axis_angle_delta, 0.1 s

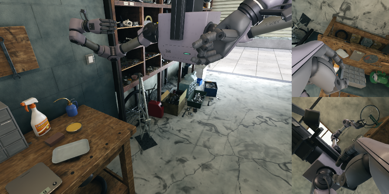R 250 -336 679, -92 39 -8, 39 92 9, 19, tips 15 30 124, 22 64 125, 5 64 125, -12 65 122, -32 65 110. L 469 283 627, 82 -55 -16, 35 27 90, 12, tips 15 -28 124, 22 -65 125, 5 -44 74, -11 -40 66, -27 -38 59. Base. Camera 849 457 709, -65 -60 -47, -67 74 -3

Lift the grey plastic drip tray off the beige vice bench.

right position: -0.3 -0.9 -0.1; rotation: 0.74 0.40 0.54 12.0; gripper: 1.9; thumb: 0.0 0.0 0.0; index: 0.0 0.1 0.0; middle: 0.0 -0.1 0.1; ring: 0.0 0.0 0.0; little: 0.0 0.0 0.0
left position: 1.1 -0.4 -0.1; rotation: -0.93 -0.03 0.38 9.2; gripper: 1.4; thumb: 0.0 0.1 0.0; index: 0.0 -0.1 0.0; middle: 0.0 0.0 0.0; ring: 0.0 0.0 0.1; little: 0.0 0.0 0.1
base: 0.0 0.0 0.0
